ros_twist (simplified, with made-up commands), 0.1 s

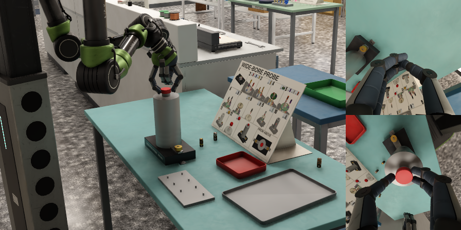R 382 -104 1009, 1 2 -100, -79 61 0, 34, tips 0 -26 144, 12 25 146, -12 25 146. L 544 98 958, 0 0 -100, 89 46 0, 0, tips 0 -2 141, 12 0 144, -12 2 144. Base. Camera -589 -1434 1511, 56 75 -34, 79 -61 -5

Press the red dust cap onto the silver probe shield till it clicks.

right_twist: {linear: {x: -0.004, y: -0.002, z: 0.070}, angular: {x: 0.00, y: 0.00, z: 0.00}}
right_gripper: {position: 0.042}
right_thumb: {thumb_x: 0.000, thumb_y: -0.059, thumb_z: 0.000}
right_index: {index_x: 0.000, index_y: 0.068, index_z: 0.001}
right_middle: {middle_x: 0.000, middle_y: 0.081, middle_z: 0.001}
left_twist: {linear: {x: 0.000, y: -0.003, z: 0.000}, angular: {x: 0.00, y: 0.00, z: 0.00}}
left_gripper: {position: 0.000}
left_thumb: {thumb_x: 0.000, thumb_y: 0.000, thumb_z: 0.000}
left_index: {index_x: 0.000, index_y: 0.000, index_z: 0.000}
left_middle: {middle_x: 0.000, middle_y: 0.000, middle_z: 0.000}
cmd_vel: {linear: {x: 0.000, y: 0.000}, angular: {z: 0.00}}
